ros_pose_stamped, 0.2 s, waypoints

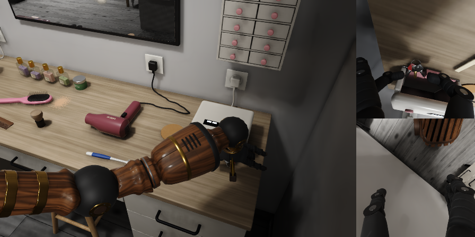R 348 -237 785, 0 0 -100, 0 100 0, 126, tips 0 -75 145, 23 74 147, 0 74 147, -23 74 147. L 759 372 829, 30 29 -91, -82 56 -9, 42, tips 0 31 129, 23 -100 131, 0 -29 131, -23 -102 129. Camera 380 -65 1492, 30 69 -66, 91 -41 0
right_pose: {position: {x: 0.3479, y: -0.2370, z: 0.7855}, orientation: {x: 0.000, y: -1.000, z: 0.000, w: 0.000}}
right_gripper: {position: 0.1261}
right_thumb: {thumb_x: 0.0000, thumb_y: -0.0753, thumb_z: 0.1451}
right_index: {index_x: 0.0230, index_y: 0.0736, index_z: 0.1467}
right_middle: {middle_x: 0.0000, middle_y: 0.0736, middle_z: 0.1467}
right_ring: {ring_x: -0.0230, ring_y: 0.0736, ring_z: 0.1467}
left_pose: {position: {x: 0.7594, y: 0.3722, z: 0.8288}, orientation: {x: -0.465, y: 0.859, z: 0.057, w: 0.206}}
left_gripper: {position: 0.0425}
left_thumb: {thumb_x: 0.0000, thumb_y: 0.0310, thumb_z: 0.1291}
left_index: {index_x: 0.0230, index_y: -0.1003, index_z: 0.1313}
left_middle: {middle_x: 0.0000, middle_y: -0.0291, middle_z: 0.1306}
left_ring: {ring_x: -0.0230, ring_y: -0.1022, ring_z: 0.1293}

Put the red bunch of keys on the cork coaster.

left_pose: {position: {x: 0.7634, y: 0.3756, z: 0.8163}, orientation: {x: -0.465, y: 0.859, z: 0.057, w: 0.206}}
left_gripper: {position: 0.0421}
left_thumb: {thumb_x: 0.0000, thumb_y: 0.0317, thumb_z: 0.1291}
left_index: {index_x: 0.0230, index_y: -0.1039, index_z: 0.1276}
left_middle: {middle_x: 0.0000, middle_y: -0.0290, middle_z: 0.1306}
left_ring: {ring_x: -0.0230, ring_y: -0.1017, ring_z: 0.1296}
